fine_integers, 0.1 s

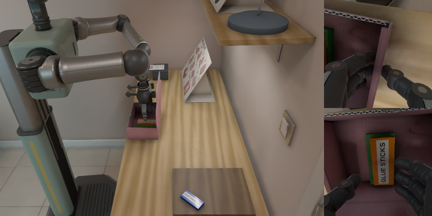R 439 27 95, 1 -2 -100, 13 99 -2, 51, tips 0 -35 145, 23 34 146, 0 34 146, -23 33 146. L 437 166 55, -1 -17 -98, 3 98 -17, 6, tips 0 13 145, 23 -8 147, 0 -11 146, -23 -24 146. Base. Camera 471 -1100 903, 4 82 -57, 100 -7 -4
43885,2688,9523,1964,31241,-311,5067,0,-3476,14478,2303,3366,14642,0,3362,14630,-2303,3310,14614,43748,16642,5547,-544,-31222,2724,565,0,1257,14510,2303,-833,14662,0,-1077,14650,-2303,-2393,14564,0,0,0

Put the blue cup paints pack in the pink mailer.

42868,-811,11858,2782,31192,-333,5089,0,-3516,14482,2303,3336,14639,0,3361,14636,-2303,3268,14619,43739,16616,5600,-564,-31215,2703,0,0,609,14265,2303,-333,14485,0,-419,14348,-2303,-2410,14555,-16,9,3
